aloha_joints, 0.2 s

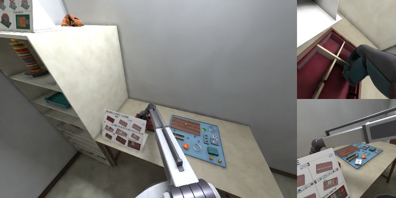R joints 3 73 248 33 -60 -73, 785 51 24, -5 -5 -100, 56 83 -7, 0, tips 18 40 103, 20 53 103, 7 33 70, -8 29 64, -17 31 56. Torso joints 703. Base. Camera 38 152 934, 76 -17 -63, -22 -98 0
[0.057, 1.276, 0.248, 0.581, -1.044, -1.267, 0.00, 0.018, 0.040, 0.103, 0.020, 0.053, 0.103, 0.007, 0.033, 0.070, -0.008, 0.029, 0.064, -0.017, 0.031, 0.056, 0.703, 0.000, 0.000, 0.000]

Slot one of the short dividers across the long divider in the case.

[0.056, 1.272, 0.248, 0.582, -1.040, -1.269, 0.00, 0.021, 0.057, 0.090, 0.023, 0.041, 0.094, 0.007, 0.032, 0.070, -0.008, 0.028, 0.064, -0.017, 0.031, 0.057, 0.703, 0.000, 0.000, 0.000]
